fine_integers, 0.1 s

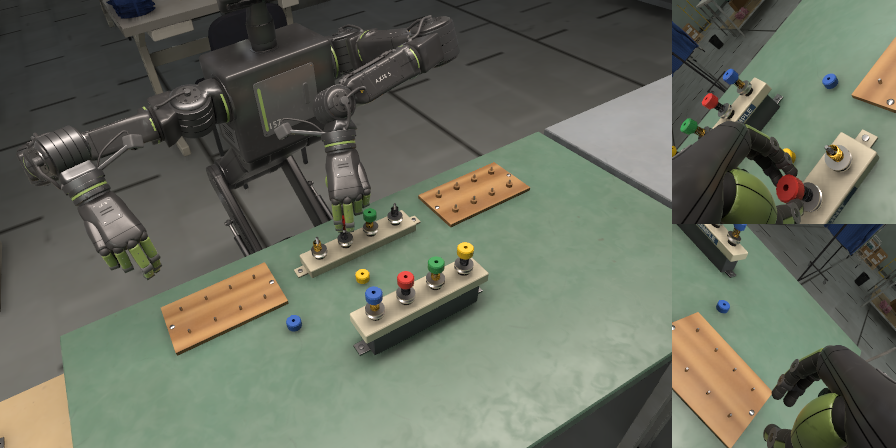R 401 -464 147, -1 0 -100, 99 15 -1, 25, tips 15 27 125, 23 66 125, 6 67 125, -10 41 66, -21 38 59. L 475 -105 88, 0 0 -100, -90 45 0, 19, tips 15 -28 124, 24 -63 125, 5 -62 125, -10 -43 56, -22 -42 51. Base. Camera 1113 -468 743, -65 35 -67, 55 83 -10
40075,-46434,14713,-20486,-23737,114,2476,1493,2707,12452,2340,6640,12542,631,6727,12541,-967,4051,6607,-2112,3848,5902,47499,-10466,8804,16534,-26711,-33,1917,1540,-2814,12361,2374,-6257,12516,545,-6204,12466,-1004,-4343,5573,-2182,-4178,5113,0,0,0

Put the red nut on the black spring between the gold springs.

40082,-46419,14716,-20485,-23739,116,2472,1485,2721,12452,2342,6633,12543,627,6809,12543,-970,4054,6596,-2088,3851,5906,47495,-10383,8293,16542,-26705,-34,443,1678,-4347,11933,2284,-5382,12303,537,-5468,12178,-1017,-4374,5553,-2142,-4176,5111,-9,7,4
